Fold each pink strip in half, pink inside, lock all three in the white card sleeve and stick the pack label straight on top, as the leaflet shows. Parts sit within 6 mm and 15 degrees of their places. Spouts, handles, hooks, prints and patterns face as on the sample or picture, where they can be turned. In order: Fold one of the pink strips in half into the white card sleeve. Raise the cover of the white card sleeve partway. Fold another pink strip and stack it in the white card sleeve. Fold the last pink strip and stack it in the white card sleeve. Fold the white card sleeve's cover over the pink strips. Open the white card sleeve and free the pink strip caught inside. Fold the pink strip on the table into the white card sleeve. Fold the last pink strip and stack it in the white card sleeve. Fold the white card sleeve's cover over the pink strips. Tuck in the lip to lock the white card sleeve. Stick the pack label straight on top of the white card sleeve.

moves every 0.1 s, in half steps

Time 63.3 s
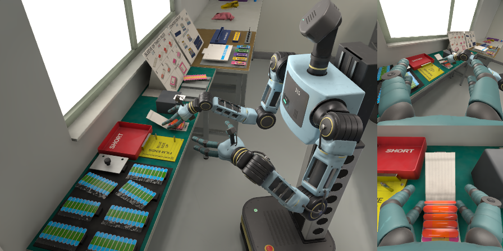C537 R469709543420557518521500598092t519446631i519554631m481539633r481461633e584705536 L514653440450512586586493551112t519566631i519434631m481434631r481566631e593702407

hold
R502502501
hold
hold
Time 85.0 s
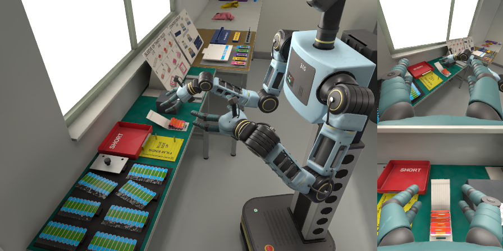C537 R469682543420557517521500598079t519453631i519547631m481546632r481453631e584680536 L514626440450512586586493551112t519566631i519434631m481434631r481566631e592676406

R502446501e498446499 L504446501e499446502
R502446501e498446501 L504444501e498446499
R501446502e498446501 L502446501e500446500
R501444502e498446501 L502444501e498446499
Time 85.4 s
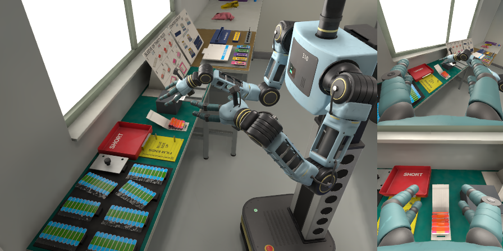C537 R469673543420557517521500598079t519453631i519547631m481546632r481453631e584671536 L514617440450512586586493551112t519566631i519434631m481434631r481566631e592667406

R502446501e498446499 L502446501e500446500
R502446501e498446499 L502446501e498446499
R502446501e498446499 L501446502e500446500
R504448501e498446499 L501446502e500446500
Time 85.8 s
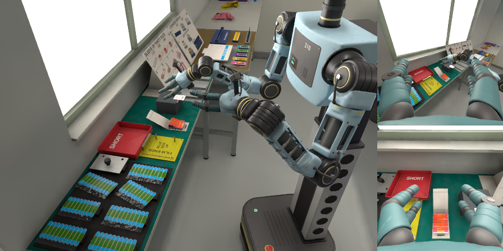C537 R469665543420557517521500598079t519453631i519547631m481546632r481453631e584662536 L514610440450512586586493551112t519566631i519434631m481434631r481566631e592658406

R504446501e498446499 L504446501e500446500
R504450501e500446500 L504450501e501448502
R502456501e501446502 L504458501e506450506
R502470501e501458502 L502470501e506462506
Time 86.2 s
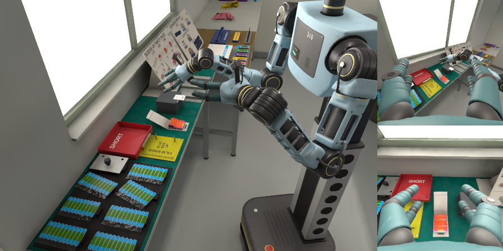C537 R469656543420557517521500598079t519453631i519547631m481546632r481453631e584653536 L514600440450512586586493551112t519566631i519434631m481434631r481566631e592649406

R501482502e499474502 L502482501e503476503
hold
hold
hold
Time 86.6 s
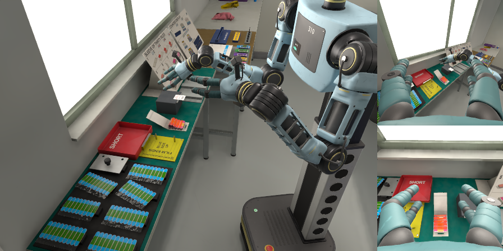C537 R469654543420557517521500598079t519453631i519547631m481546632r481453631e585650536 L514598440450512586586493551112t519566631i519434631m481434631r481566631e593647407

hold
hold
B506496500
B516488500
L496500505 B528480500
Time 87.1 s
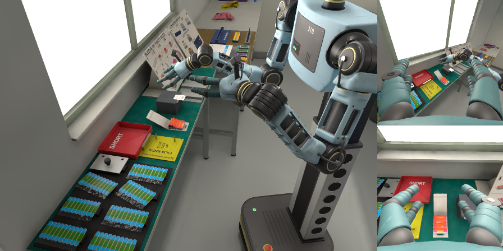C537 R467653544419556518521500598079t519453631i519547631m481546632r481453631e581650538 L513598441450512586586493551112t519566631i519434631m481434631r481566631e590646409

R491508508499500498500 B537473501
B544468501
B548465500
B548466500
